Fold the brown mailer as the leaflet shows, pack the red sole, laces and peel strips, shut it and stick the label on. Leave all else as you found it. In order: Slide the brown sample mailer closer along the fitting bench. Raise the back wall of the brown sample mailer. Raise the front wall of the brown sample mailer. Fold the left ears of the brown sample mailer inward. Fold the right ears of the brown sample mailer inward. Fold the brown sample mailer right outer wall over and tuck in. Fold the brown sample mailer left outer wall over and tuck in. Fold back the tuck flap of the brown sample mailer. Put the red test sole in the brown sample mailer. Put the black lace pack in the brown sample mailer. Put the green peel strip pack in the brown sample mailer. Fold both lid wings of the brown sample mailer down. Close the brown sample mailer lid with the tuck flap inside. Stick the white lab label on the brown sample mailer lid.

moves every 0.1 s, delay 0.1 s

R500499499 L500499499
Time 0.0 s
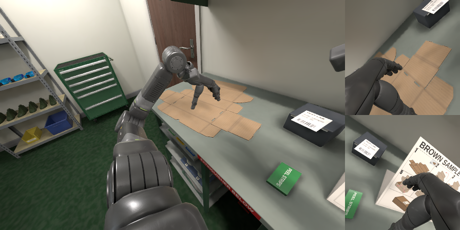C538 R575561276500600500594500535096t515488623i521606624m504606625r487607622l472604602e583517194 L522579365500600500406500465096t515512623i521394624m504394625r487393622l472396602e443582347 E570534

R499496498 L499495499
R498488498e496491500 L499488498e504497500
R497479498501500499500e493482499 L498479498501500499500e505490499
R498471498e491475498 L498471498e505482499
R498469498e491474498 L498469498e503476500
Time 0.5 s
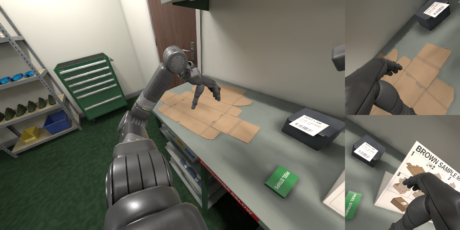C537 R578560277501600500594499535096t515488623i521606624m504606625r487607622l472604602e585518194 L525578366501600501406501465096t515512623i521394624m504394625r487393622l472396602e448584349 E570534

R500471499e491474499 L500470499e502475501
R501475499e492476499 L501475499e501477500
R501479499e494479500 L501478499e500479499
R501478499e494478500 L501478499e500479499
R501479499e494478500 L500478499e501479499
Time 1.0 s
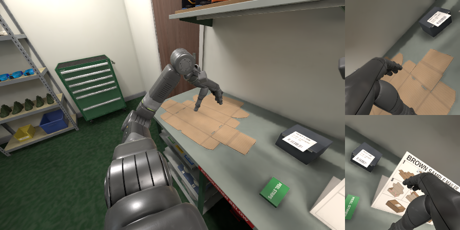C536 R586560280501600500594499535096t515488623i521606624m504606625r487607622l472604602e589520195 L534578369501600501406501465096t515512623i521394624m504394625r487393622l472396602e457586352 E570534

R501482499e495481500 L500481499500500500500e502483498
R501487499500500501500e497484501 L501486499e502487497
Le503494497
R501499499 L501498499500500501500
hold
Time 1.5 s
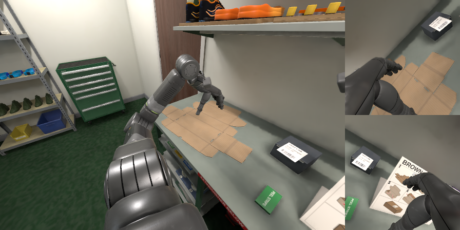C536 R589564281500600500594500535096t515488623i521606624m504606625r487607622l472604602e591521196 L537582370500600500406500466096t515512623i521394624m504394625r487393622l472396602e461588353 E570534

R501498499 L500498499500500500500
L500498499
hold
B499502500
B497506499
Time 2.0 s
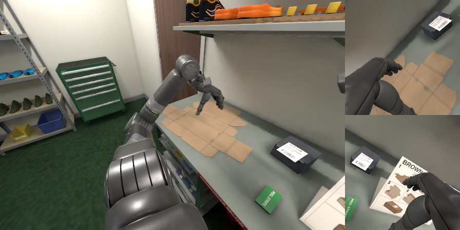C536 R589564281500600500594500535096t515488623i521606624m504606625r487607622l472604602e591521196 L537582371500600500406500466096t515512623i521394624m504394625r487393622l472396602e460588353 E570534

B494513498
B491520498
B487526498
B484532497
B482537495
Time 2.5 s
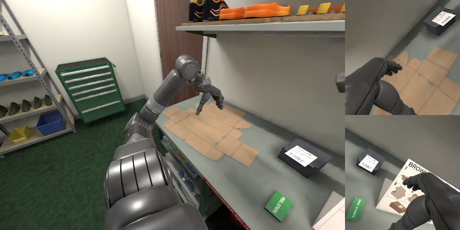C536 R589564281500600500594500535096t515488623i521606624m504606625r487607622l472604602e590521197 L537582371500600500406500465096t515512623i521394624m504394625r487393622l472396602e460588353 E570534

B480542495
B478546495
B476550495
B474555494
B473557493
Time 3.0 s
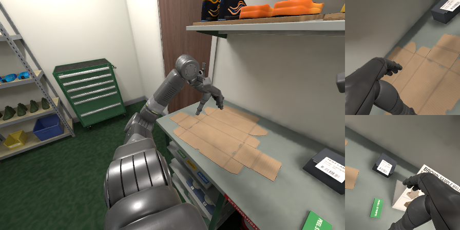C536 R589564281500600500594500535096t515488623i521606624m504606625r487607622l472604602e590521197 L537582371500600500406500466096t515512623i521394624m504394625r487393622l472396602e460588353 E570534

B472559493
B472560493
B472560493
R501499497500500500500 B471561493
B471561494
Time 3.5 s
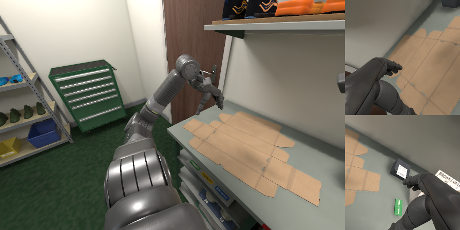C536 R589564281500600500594500535096t515488623i521606624m504606625r487607622l472604602e591521196 L537581371500600500406500466096t515512623i521394624m504394625r487393622l472396602e460588353 E570534

B472559494
B473556494
B474554494
B476551494
B478547494
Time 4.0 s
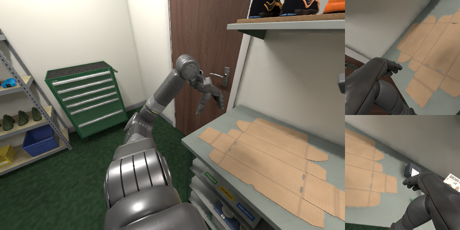C536 R589563280500600500594500535096t515488623i521606624m504606625r487607622l472604602e594521194 L537581370500600500406500466096t515512623i521394624m504394625r487393622l472396602e463587350 E570534

B480542495
R501500499 B482536496
B485531497
B488525497
B491519498
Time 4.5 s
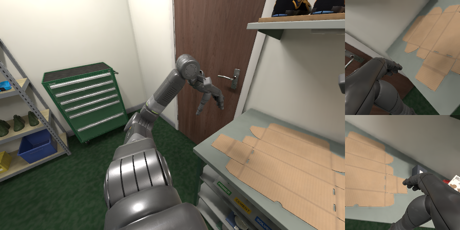C536 R590563280500600500594500535096t515488623i521606624m504606625r487607622l472604602e592521195 L537581370500600500406500466096t515512623i521394624m504394625r487393622l472396602e461587352 E570534

B494513498
hold
hold
hold
hold
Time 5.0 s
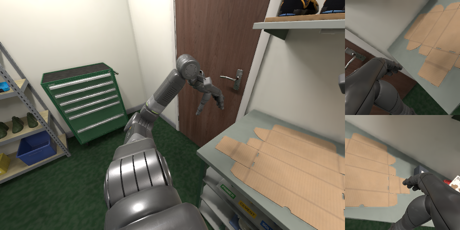C536 R589564280500600500594500535096t515488623i521606624m504606625r487607622l472604602e591521196 L537581370500600500406500466096t515512623i521394624m504394625r487393622l472396602e460587353 E570534

hold
hold
hold
hold
hold
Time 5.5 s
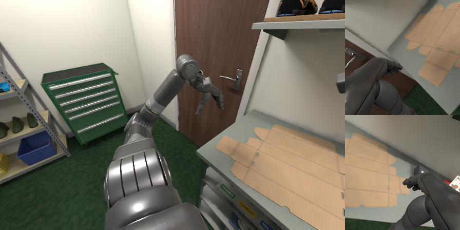C536 R589564281500600500594500535096t515488623i521606624m504606625r487607622l472604602e591521196 L537582370500600500406500466096t515512623i521394624m504394625r487393622l472396602e461588352 E570534

hold
R498500499500500501500
R495503500500499504500
R490506500500498507500e500501502
R486508500500497511500e500500501 L500499499
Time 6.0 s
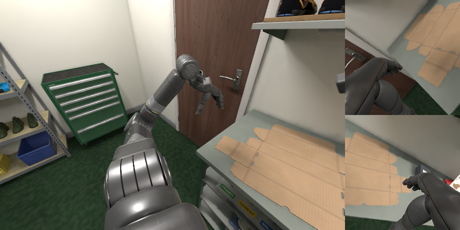C536 R587565281495600500593505536096t515488623i521606624m504606625r487607622l472604602e591522196 L537582370500600500406500466096t515512623i521394624m504394625r487393622l472396602e461588353 E570534

R480509501500496514500e500500500
R475511501500496518500e501502500
R470511502500495521500e501503501
R465509502501495524500e501502500
R460506503502496527500e502504500
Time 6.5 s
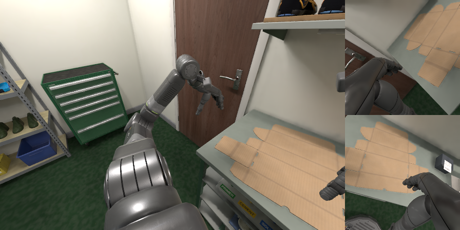C536 R573570282465594498585532542096t515488623i521606624m504606625r487607622l472604602e592522196 L537582370500600500406500466096t515512623i521394624m504394625r487393622l472396602e461588353 E570534

R457500504503497530500e502504500
R455494505504498533500e503505499
R454486507505499535500e503505498
R456479508506501537500e503506499
R460471511507503538500e503506499
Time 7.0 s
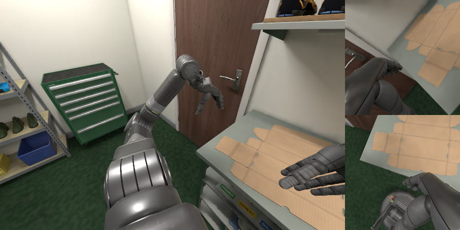C536 R550565286422562502555568548096t515488623i521606624m504606625r487607622l472604602e593524195 L537582371500600500406500466096t515512623i521394624m504394625r487393622l472396602e461588353 E570534

R466464513507506539500e503505497
R473457515507508539500e503505498
R482453517507510539500e504508499
R492450520507512538500e504508498
R503452521505514537500e503506498
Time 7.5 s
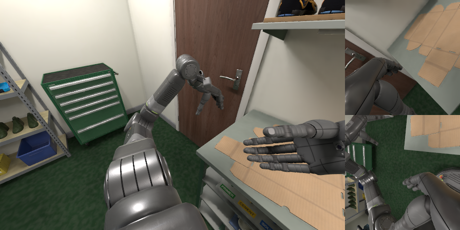C536 R537540296402496521508584553096t515488623i521606624m504606625r487607622l472604602e595527193 L537582371500600500406500466096t515512623i521394624m504394625r487393622l472396602e461588353 E570534

R512453522504516536500e503506497
R520457521503516534500e503506497
R526462520501516532500e503507499
R530467518500516530500e502504498
R533473517499516527500e502505499
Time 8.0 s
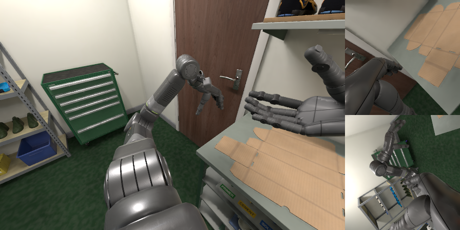C536 R548521306424451542480580557096t515488623i521606624m504606625r487607622l472604602e596529192 L537582371500600500406500466096t515512623i521394624m504394625r487393622l472396602e461588353 E570534

R534479515498515524500e502505500
R534485513497514522500e502505500
R531490510497512519500e501502499
R527494508497510516500e501503500
R522496505497508513500e501503501
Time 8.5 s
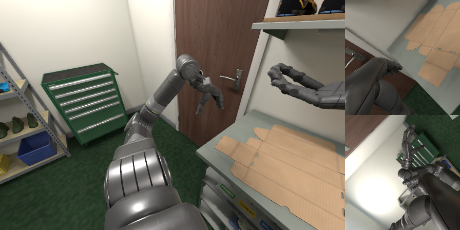C536 R566513314458431559465572559096t515488623i521606624m504606625r487607622l472604602e597531191 L537582371500600500406500466096t515512623i521394624m504394625r487393622l472396602e461588353 E570534

R517497504498506510500e501503499
R511498502498505507500e500500501
R506499500499503504500
R502499499
hold
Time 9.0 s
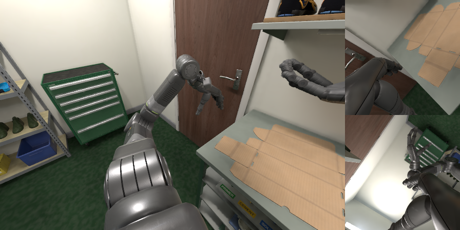C536 R571513315468429563462571560096t515488623i521606624m504606625r487607622l472604602e597532191 L537582371500600500406500466096t515512623i521394624m504394625r487393622l472396602e461588353 E570534

hold
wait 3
R499498497
hold
R499498497
hold
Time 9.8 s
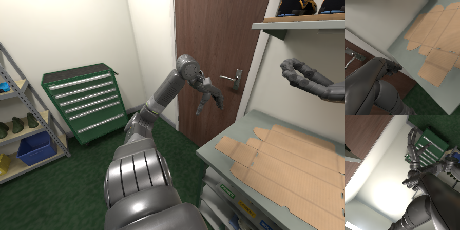C536 R570513315468429563462571560096t515488623i521606624m504606625r487607622l472604602e597532190 L537582371500600500406500466096t515512623i521394624m504394625r487393622l472396602e461588353 E570534

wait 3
R503500499500501501500
R510502501499504504500
R521506503497507507500
R532512505495511511500
R543519506493514515500
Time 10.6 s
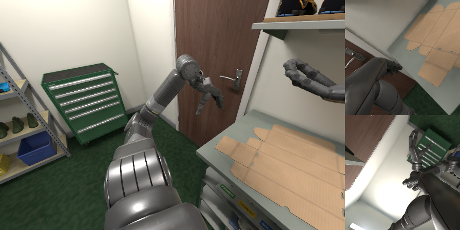C536 R576514316476429566462570561096t515488623i521606624m504606625r487607622l472604602e598535190 L537582371500600500406500466096t515512623i521394624m504394625r487393622l472396602e461588352 E570534

R552527505490517519500
R559537503488520523500
R564549499485522526500
R566563494482524528500e506527494
R565576486479525530500e505527492
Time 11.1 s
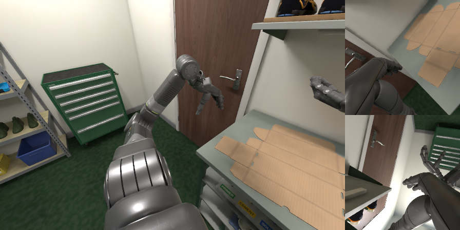C536 R605533319523444579456567560096t515488623i521606624m504606625r487607622l472604602e601545187 L537582371500600500406500466096t515512623i521394624m504394625r487393622l472396602e461588352 E570534

R559591478475525533500e505534492
R550600468473524536500e504536491
R534593467478522540500e502537494
R518565475489522545500e500532499
R508541483498525548500e498532505
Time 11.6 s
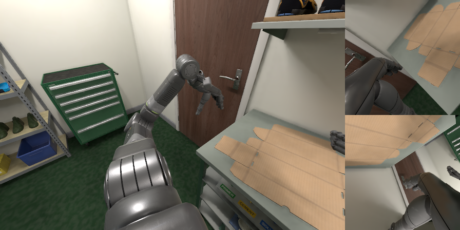C536 R630578307570503571441558555096t515488623i521606624m504606625r487607622l472604602e603562183 L537582371500600500406500466096t515512623i521394624m504394625r487393622l472396602e460588353 E570534

R502531486502527549500e496533507
R500529485502527548500e495532506
R498529484502527547500e494530505
R496529483502527545500e494529504
R494527483501527543500e493527503
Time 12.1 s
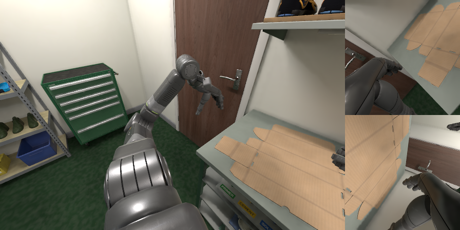C536 R631597299567562540445507583096t515488623i521606624m504606625r487607622l472604602e601577186 L537582371500600500406500466096t515512623i521394624m504394625r487393622l472396602e461588353 E570534

R493525483501526541500e492526503
R492523484500524537500e492524502
R493520485499523533500e492521502
R493518486499520530500e493519502
R493514488499518525500e494516501
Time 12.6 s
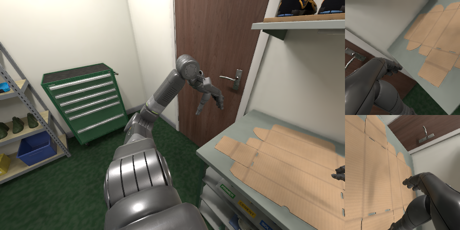C536 R627610291528594519487484598096t515488623i521606624m504606625r487607622l472604602e597588186 L537582371500600500406500466096t515512623i521394624m504394625r487393622l472396602e461588353 E570534

R494512489499514521500e495513501
R495508491499511516500e496509501
R497505494499508511500e497506501
R498503496e498503502
R499501498499502502500
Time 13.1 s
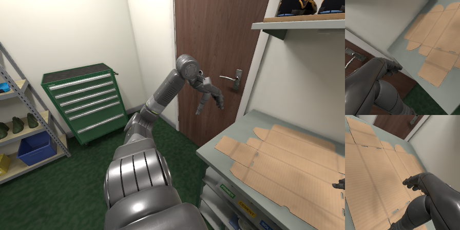C536 R623615287503599514512486598096t515488623i521606624m504606625r487607622l472604602e595593186 L537582371500600500406500466096t515512623i521394624m504394625r487393622l472396602e460588353 E570534

hold
R499499499500500500500
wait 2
L500499498
L502500498500501500500
L506503496499503501500e504501501
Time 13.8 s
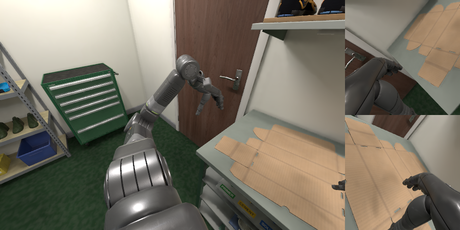C536 R623616286502599514513486598096t515488623i521606624m504606625r487607622l472604602e595593186 L537582370500600500406500466096t515512623i521394624m504394625r487393622l472396602e461588353 E570534

L511506494499506501500e508501502
L516509492499508501500e510503502
L520511490499510501500e512503502
L523513487499512502500e514503502
L525515485499513502500e516502503
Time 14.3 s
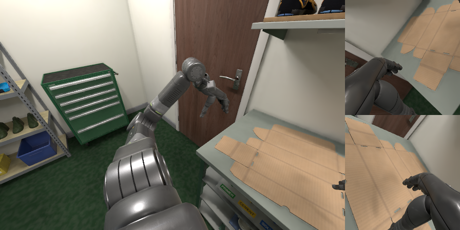C536 R623616286502599514513486598096t515488623i521606624m504606625r487607622l472604602e595593186 L544586367498600498403497477096t515512623i521394624m504394625r487393622l472396602e465588354 E570534

R500499499 L527516482499514502500e517502503
L529517481499515502500e519501503
L529517480499516502500e520499503
L528517479500516502500e520499503
L527517479500515502500e520498503
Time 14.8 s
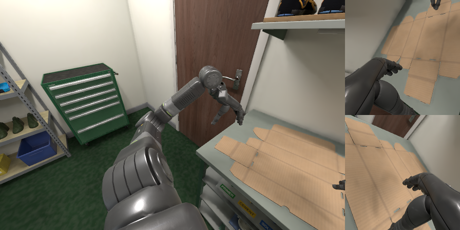C536 R623615286502599514513486598096t515488623i521606624m504606625r487607622l472604602e595593186 L557595359493600498400493502096t515512623i521394624m504394625r487393622l472396602e475588355 E570534

L526517479501515502500e519496503
L523516480501514502500e518494503
L520514482501513502500e516492503
L517513484501512502500e515493502
L514511487502510502500e513493502
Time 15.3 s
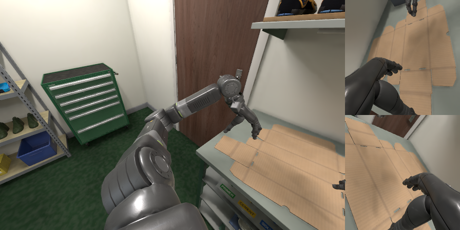C536 R623615286502599513513486598096t515488623i521606624m504606625r487607622l472604602e595593186 L569603351488599502404488526096t515512623i521394624m504394625r487393622l472396602e483585357 E570534

L511510488502508502500e512495501
L508507491502507501500e508495501
L506505493501505501500e506495501
L503503496501503500500e503497501
L501501497e502500500
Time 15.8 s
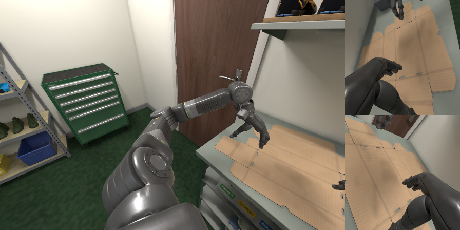C536 R623616286502599514513486598096t515488623i521606624m504606625r487607622l472604602e595593186 L574608347485599506408484537096t515512623i521394624m504394625r487393622l472396602e487583357 E570534

hold
L500498498500500500500
L499498499
hold
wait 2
L499498498
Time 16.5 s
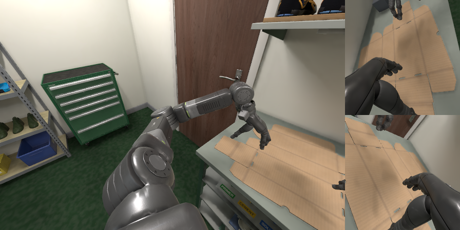C536 R623616286502599514513486598096t515488623i521606624m504606625r487607622l472604602e595593186 L574608346486599506409484537096t515512623i521394624m504394625r487393622l472396602e488583357 E570534

L499497498
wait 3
Li500499500
Lt500505498i500494497m500497498r500499500
Lt499512494i500487493m500490494r500494497l500497498
Lt499518489i500481488m500486491r500490494l500493495
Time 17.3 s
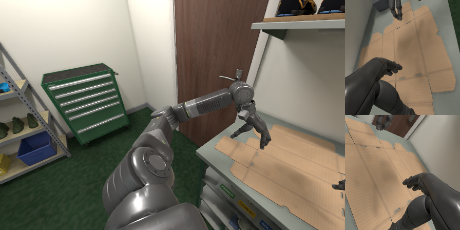C536 R623616286502599514513486598096t515488623i521606624m504606625r487607622l472604602e595593186 L574608346486599506409484537096t515516621i521392623m504391623r487392621l472395602e488583357 E570534

Lt502520485i500480486m500480485r500481487l498485488
Lt499513490i500486488m500485489r500486489l498484485
L499499498t500506493i500492492m500490492
Lt499502497r500493494
hold
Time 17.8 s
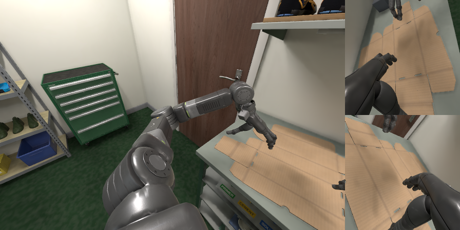C536 R623616286502599514513486598096t515488623i521606624m504606625r487607622l472604602e595593186 L574608346486599506409484537096t515536607i521370608m504370609r487373608l471380589e487583357 E570534

Lt503499503i504500501m500504505r497503504l491498497
Lt504498505i505493495m501504506r496499501
Lt504498504i504492494r497498500
Lt503497504i502492493m500499502r499494497l497497496
Lt499497503i501495496m500497500r499495498
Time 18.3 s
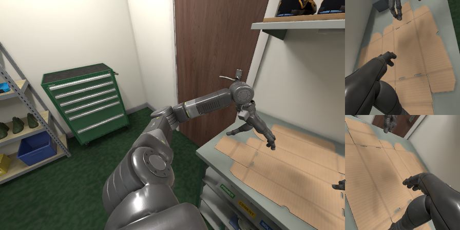C536 R623616286502599514513486598096t515488623i521606624m504606625r487607622l472604602e595593186 L574608346486599506409484537096t519533612i526362601m504372614r484368606l463380589e487583357 E570534

Lm500496500r499496498
Li501497498m500496500r499496498l499497496
Li500497497m500496499r500496497
Lm500496499r500496497l499497496
Lm500495498r500496497l499497496
Lm500496499
Lm500496499r500497498l499497496
Lm500496499r500497498l499497496
Lm500496498r500497498l499497496
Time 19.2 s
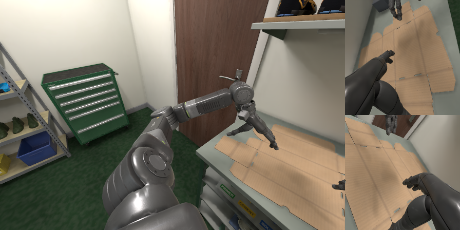C536 R623616286502599514513486598096t515488623i521606624m504606625r487607622l472604602e595593186 L574608346486599506409484537096t517531614i526357597m504359611r483356599l462378587e487583357 E570534

Rt509505502i500504498m500501500 Lm500495498r500497498l499497496
Rt540530500i501512494m500511498r500505499l500501500 Lm500495497l499497496
Rt559560485i504528483m500527493r498515494l497504497 Lm500496498l499497496
Rt549585465i505536474m500535486r497524488l493511491 Lm500496497r500499498l499497496
Rt508588452i505530476m500530483r496526484l490517485 Lm500496497l499498497
Rt483562463i503514486l491514487 Lm500496497r499498497
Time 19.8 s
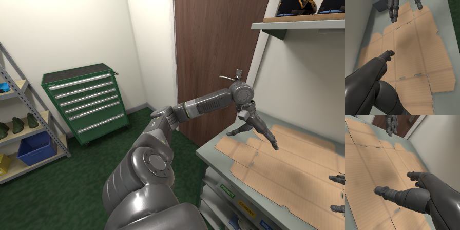C536 R623616286502599514513486598054t579571594i526639602m504641613r485630611l466612597e595593186 L574608346486599506409484537096t517531614i526357597m504352607r483356599l461375582e487583357 E570534

Rt478532481m501510491r498510492 Lm500496497r499496495l500501501
Rt490510494i500501498m501506494r499509491l497504495 Lm500497497l501502503
Rt494504498i500501499m500505496l498504496 Lm500497497
Rt496501500m500503497 Lr500500499 E490502
Rt497501499l499505494 Ll500500499 E467506
